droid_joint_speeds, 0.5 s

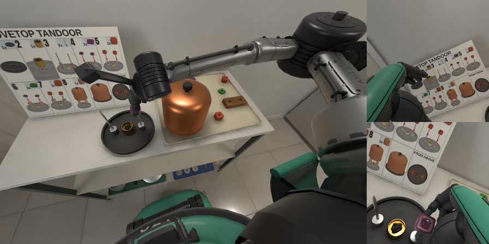R joints 106 38 -98 128 51 -74 110, 452 13 130, 3 31 -95, 99 -11 0, 17, tips 15 24 124, 15 68 126, 7 44 66, -10 42 59, -21 41 53. L joints 105 104 -52 139 96 -65 45, 396 271 365, 34 -25 -91, -94 0 -35, 96, tips 15 12 123, 21 -106 124, 4 -106 125, -13 -107 122, -28 -104 102. Torso joints 207. Base. Camera 147 -28 444, 53 -24 -81, -34 -94 6

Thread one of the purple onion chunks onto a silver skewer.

[-0.24, -0.05, -0.22, -0.08, -0.40, 0.12, 0.14, 0.98, 0.000, 0.000, 0.000, 0.000, 0.000, 0.000, 0.000, 0.000, 0.000, 0.000, 0.000, 0.000, 0.000, 0.000, 0.000, 0.00, 0.00, 0.00, 0.00, 0.00, 0.00, 0.00, 0.00, 0.000, 0.000, 0.000, 0.000, 0.000, 0.000, 0.000, 0.000, 0.000, 0.000, 0.000, 0.000, 0.000, 0.000, 0.000, 0.000, 0.000, 0.000, 0.000]
